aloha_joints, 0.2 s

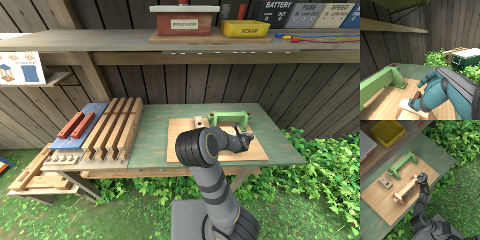R joints 131 -39 104 134 -9 -19 115, 479 -216 147, 77 -2 -63, -2 -100 1, 19, tips 13 17 104, 12 62 105, 6 36 61. Torso joints 522. Base. Camera 22 157 699, 73 -2 -69, -3 -100 0
[2.280, -0.689, 1.808, 2.343, -0.156, -0.325, 2.008, 0.24, 0.013, 0.017, 0.104, 0.012, 0.062, 0.105, 0.006, 0.036, 0.061, 0.522, 0.000, 0.000, 0.000]

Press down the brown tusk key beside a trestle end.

[2.186, -0.667, 1.740, 2.359, -0.147, -0.277, 1.996, 0.24, 0.013, 0.017, 0.104, 0.012, 0.062, 0.105, 0.006, 0.036, 0.062, 0.522, 0.000, 0.000, 0.000]
